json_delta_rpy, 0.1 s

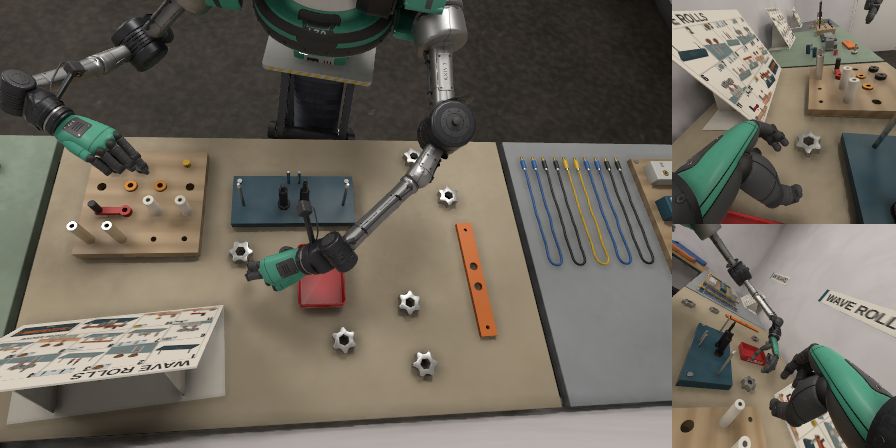R 446 -312 217, 17 48 -86, 29 81 51, 19, tips 15 23 124, 15 71 126, 6 43 74, -10 40 66, -22 39 60. L 545 -36 60, -37 -29 -88, -62 79 -1, 60, tips 15 -10 125, 24 -84 126, 6 -84 125, -10 -40 66, -21 -39 60. Base. Camera 817 74 924, -41 3 -91, -13 99 9

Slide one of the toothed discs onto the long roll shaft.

{}
